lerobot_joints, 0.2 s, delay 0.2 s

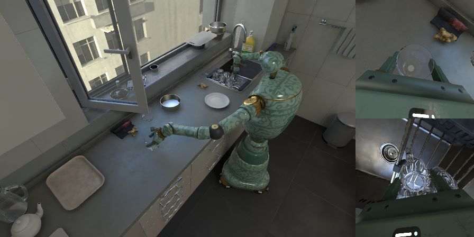R joints 94 61 -98 88 -120 98 140, 500 -398 28, -1 0 -100, -60 80 1, 77. L joints 69 80 -73 61 80 -40 37, 519 757 76, 61 43 -66, 57 -82 0, 77. Torso joints 354. Base. Camera -216 1241 1137, 48 -52 -71, -75 -66 -3
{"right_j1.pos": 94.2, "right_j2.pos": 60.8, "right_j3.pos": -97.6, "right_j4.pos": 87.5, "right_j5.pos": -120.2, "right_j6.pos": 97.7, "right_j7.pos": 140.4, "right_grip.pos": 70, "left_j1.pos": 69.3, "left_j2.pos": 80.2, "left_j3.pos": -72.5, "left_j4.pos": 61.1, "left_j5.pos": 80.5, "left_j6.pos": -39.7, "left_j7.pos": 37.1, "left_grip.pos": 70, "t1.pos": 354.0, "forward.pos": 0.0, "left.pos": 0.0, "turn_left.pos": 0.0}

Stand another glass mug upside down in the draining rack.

{"right_j1.pos": 97.3, "right_j2.pos": 61.2, "right_j3.pos": -97.5, "right_j4.pos": 88.1, "right_j5.pos": -120.5, "right_j6.pos": 101.6, "right_j7.pos": 138.7, "right_grip.pos": 70, "left_j1.pos": 72.0, "left_j2.pos": 81.7, "left_j3.pos": -70.2, "left_j4.pos": 63.2, "left_j5.pos": 81.6, "left_j6.pos": -45.4, "left_j7.pos": 37.2, "left_grip.pos": 60, "t1.pos": 354.1, "forward.pos": 0.0, "left.pos": 0.0, "turn_left.pos": 0.0}
